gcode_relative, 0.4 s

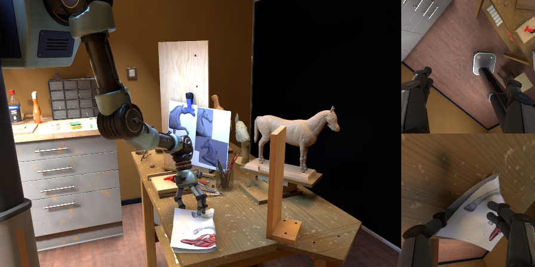R 325 -383 809, -22 -29 -93, -18 -93 33, 63, tips 0 -37 145, 12 43 147, -12 43 147. L 313 328 1377, 0 0 -100, 0 -100 0, 126, tips 0 75 145, 12 -74 147, -12 -74 147. Camera -561 -846 1353, 87 42 -25, 43 -90 -1

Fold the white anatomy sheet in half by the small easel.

T1 G91 G1 X-2.6 Y0.2 Z-7.5 A6.9 B-8.2 C-0.9 S81.5
T1 M100 (thumb) 0.0 -7.7 -0.9
T1 M100 (index) 0.0 1.4 0.3
T1 M100 (middle) 0.0 1.5 0.3
T2 G91 G1 X-0.3 Y0.4 Z0.0
